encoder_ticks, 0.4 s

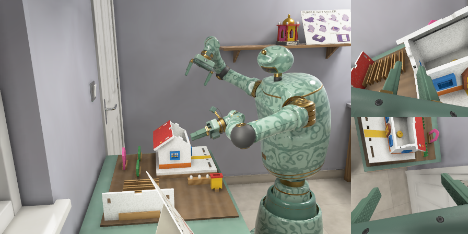R joints 121 59 -59 113 -118 122 99, 467 -242 1201, 47 29 -83, 86 8 51, 110. L joints 96 30 -97 134 60 -136 111, 530 101 989, 95 7 -32, -15 -78 -61, 28. Torso joints 238. Base. Camera 701 1462 1479, -6 -96 -28, -100 8 -3
3427,2724,1375,3333,708,3432,3176,110,3136,2387,941,3573,2731,499,3307,28,238,0,0,2048

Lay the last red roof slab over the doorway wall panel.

3428,2723,1374,3332,707,3433,3177,110,3268,2523,871,3608,2654,685,2963,28,238,0,0,2048
